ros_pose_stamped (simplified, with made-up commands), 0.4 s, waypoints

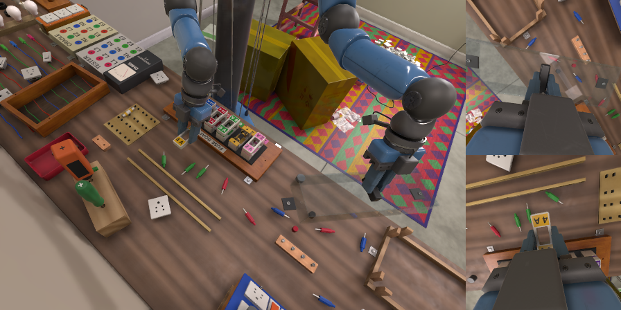R 602 -30 958, 22 -13 -97, -49 -87 0, 33. L 709 457 1054, 32 9 -94, 27 -96 0, 18. Base. Camera 1002 107 1529, -53 1 -85, -16 98 11
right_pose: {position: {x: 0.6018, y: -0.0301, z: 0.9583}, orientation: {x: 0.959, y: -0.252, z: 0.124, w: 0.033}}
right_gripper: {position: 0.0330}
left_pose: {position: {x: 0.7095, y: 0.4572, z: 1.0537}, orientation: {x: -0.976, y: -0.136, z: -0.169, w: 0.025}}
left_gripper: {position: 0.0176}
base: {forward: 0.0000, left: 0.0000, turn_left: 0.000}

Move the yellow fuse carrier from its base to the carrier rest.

right_pose: {position: {x: 0.6602, y: -0.1522, z: 0.9388}, orientation: {x: 0.959, y: -0.252, z: 0.126, w: 0.034}}
right_gripper: {position: 0.0236}
left_pose: {position: {x: 0.7092, y: 0.4567, z: 1.0551}, orientation: {x: -0.976, y: -0.136, z: -0.169, w: 0.025}}
left_gripper: {position: 0.0000}
base: {forward: -0.0001, left: 0.0000, turn_left: 0.000}
